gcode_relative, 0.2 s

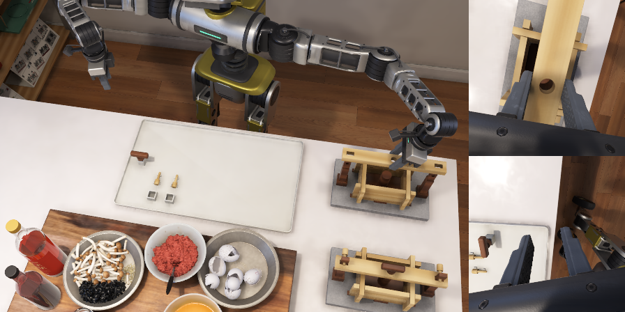R 351 -260 223, 0 0 -100, -84 -54 0, 34. L 222 653 201, 9 -31 -95, -96 -28 0, 36. Base. Camera 1036 612 1432, -44 -27 -86, -46 89 -4

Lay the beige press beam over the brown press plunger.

T2 G91 G1 X0.7 Y-0.5 Z-2.8 A0.0 B0.0 C0.0 S1.1
